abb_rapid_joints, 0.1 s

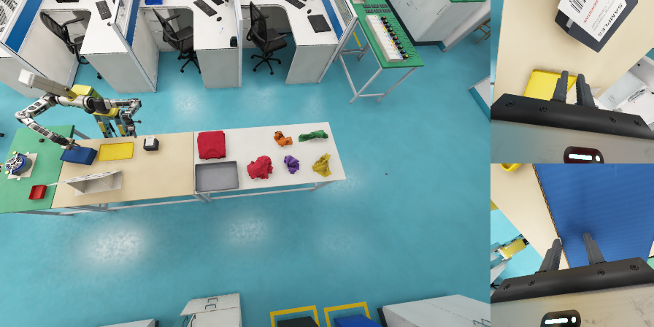R joints 108 8 -115 84 -65 72 -23, 444 2 91, -5 0 -100, 100 0 -5, 40. L joints 127 133 -99 122 -101 86 -71, 257 547 143, 52 9 -85, 72 49 50, 16. Torso joints 348. Base. Camera 942 1683 1682, -34 -1 -94, -13 99 4
T_ROB_R: MoveAbsJ [108.4,7.9,-115.4,83.7,-65.3,71.8,-22.8], vmax, fine, tool0;
T_ROB_R: g_MoveTo 40.1;
T_ROB_L: MoveAbsJ [126.8,132.5,-99.3,121.5,-101.1,86.1,-70.6], vmax, fine, tool0;
T_ROB_L: g_MoveTo 16.1;
Set_torso [348.2];
Set_base [0.0,0.0,0.0];

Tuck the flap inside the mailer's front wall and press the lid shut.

T_ROB_R: MoveAbsJ [107.6,7.6,-115.3,82.4,-64.6,72.5,-24.2], vmax, fine, tool0;
T_ROB_R: g_MoveTo 40.2;
T_ROB_L: MoveAbsJ [125.9,134.9,-96.1,117.0,-99.8,86.2,-84.5], vmax, fine, tool0;
